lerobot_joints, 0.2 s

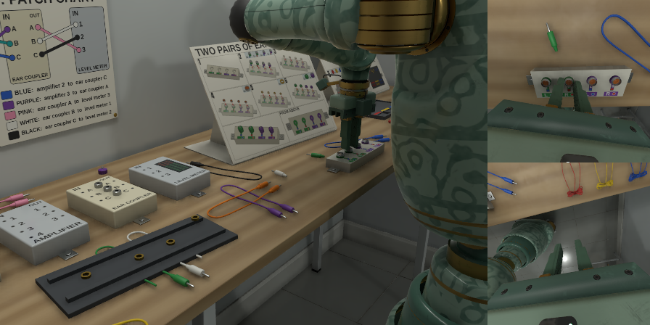R joints 127 100 -106 134 138 -125 63, 308 -415 193, 1 1 -100, 26 -97 -1, 25. L joints 97 7 -109 107 108 -87 127, 364 -20 46, -1 1 -100, 0 -100 -1, 19. Torso joints 286. Base. Camera -367 832 405, 76 -55 -35, -59 -81 0
{"right_j1.pos": 126.6, "right_j2.pos": 100.4, "right_j3.pos": -106.1, "right_j4.pos": 134.0, "right_j5.pos": 138.0, "right_j6.pos": -124.6, "right_j7.pos": 63.3, "right_grip.pos": 22, "left_j1.pos": 97.4, "left_j2.pos": 7.1, "left_j3.pos": -108.7, "left_j4.pos": 107.2, "left_j5.pos": 107.7, "left_j6.pos": -86.6, "left_j7.pos": 126.9, "left_grip.pos": 18, "t1.pos": 286.4, "forward.pos": 0.0, "left.pos": 0.0, "turn_left.pos": 0.0}

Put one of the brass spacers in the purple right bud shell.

{"right_j1.pos": 126.6, "right_j2.pos": 100.5, "right_j3.pos": -106.1, "right_j4.pos": 134.1, "right_j5.pos": 138.0, "right_j6.pos": -124.6, "right_j7.pos": 63.4, "right_grip.pos": 22, "left_j1.pos": 99.8, "left_j2.pos": 7.9, "left_j3.pos": -107.8, "left_j4.pos": 109.1, "left_j5.pos": 110.1, "left_j6.pos": -87.3, "left_j7.pos": 127.4, "left_grip.pos": 18, "t1.pos": 286.5, "forward.pos": 0.0, "left.pos": 0.1, "turn_left.pos": 0.0}
